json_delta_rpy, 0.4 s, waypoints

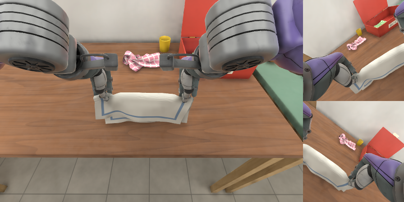R 456 -87 153, -4 -1 -100, 100 1 -4, 0, tips 15 33 125, 21 47 124, 4 48 125, -13 47 121. L 453 120 153, -4 0 -100, -100 -1 4, 0, tips 15 -40 123, 21 -55 125, 4 -55 125, -13 -51 122. Base. Head 0 49. Camera 191 0 427, 66 0 -75, 0 -100 0

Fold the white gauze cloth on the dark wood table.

{"right": {"position": {"x": 10.0, "y": 0.0, "z": -20.0}, "rotation": {"roll": 0.3, "pitch": 4.5, "yaw": 0.1}, "thumb": {"thumb_x": 1.4, "thumb_y": 14.9, "thumb_z": -4.2}, "index": {"index_x": -1.0, "index_y": -6.7, "index_z": -2.8}, "middle": {"middle_x": 0.4, "middle_y": -3.4, "middle_z": -1.8}, "ring": {"ring_x": 0.0, "ring_y": -0.2, "ring_z": -0.1}}, "left": {"position": {"x": 15.0, "y": 0.0, "z": -20.0}, "rotation": {"roll": 0.0, "pitch": 4.3, "yaw": -0.1}, "thumb": {"thumb_x": 1.2, "thumb_y": -9.2, "thumb_z": -3.3}, "index": {"index_x": -0.5, "index_y": 6.0, "index_z": -2.1}, "middle": {"middle_x": 0.2, "middle_y": 3.1, "middle_z": -1.3}, "ring": {"ring_x": 0.2, "ring_y": -0.1, "ring_z": -0.4}}, "base": {"forward": 0.3, "left": -0.3, "turn_left": 0.0}}
